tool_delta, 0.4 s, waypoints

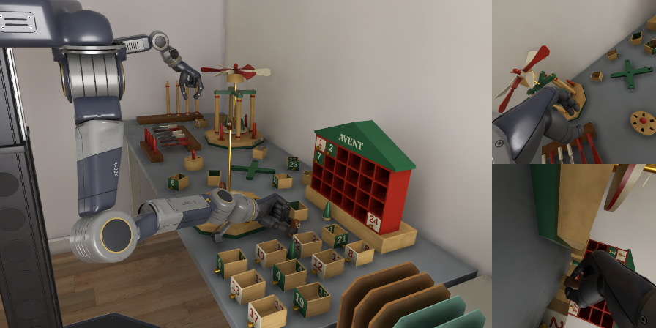R 145 537 909, 89 43 -13, 15 -1 99, 9, tips 15 30 124, 15 63 125, 7 45 64, -11 42 57, -22 41 52. L -207 314 1513, 0 100 0, -90 0 -43, 26, tips 15 -26 125, 24 -67 125, 7 -67 125, -10 -40 66, -21 -39 59. Base. Camera 568, 1 37 93, 100 -4 0

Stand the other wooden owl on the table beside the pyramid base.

R501500501500500500499t500499500i500501500m500500500r500500500l501499501 L500500500t500500500i500500500m500500500r500499499l500500500 B500500500
